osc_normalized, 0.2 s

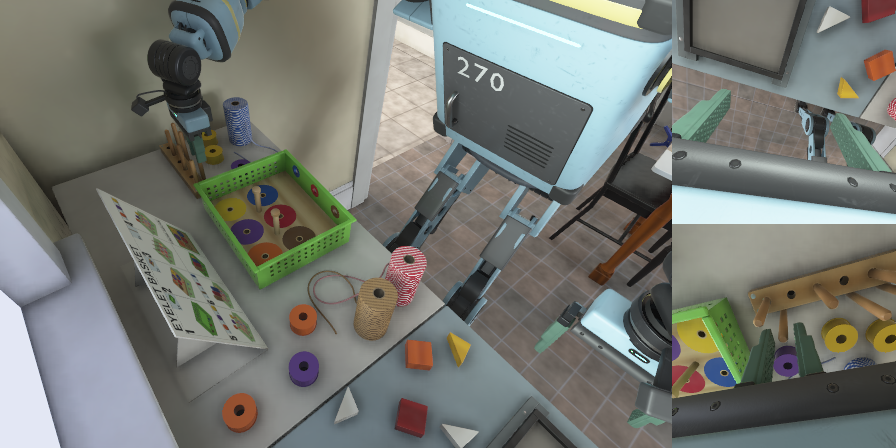R 464 -475 777, 1 0 -100, -11 -99 0, 22. L 358 332 867, 0 0 -100, 0 -100 0, 110. Base. Camera 726 223 1327, -48 -46 -75, -73 68 6

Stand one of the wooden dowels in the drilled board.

[-0.001, 0.002, -0.062, 0.000, 0.000, 0.000, 0.59, 0.000, 0.000, 0.000, 0.000, 0.000, 0.000, -1.00, 0.000, 0.000, 0.000]
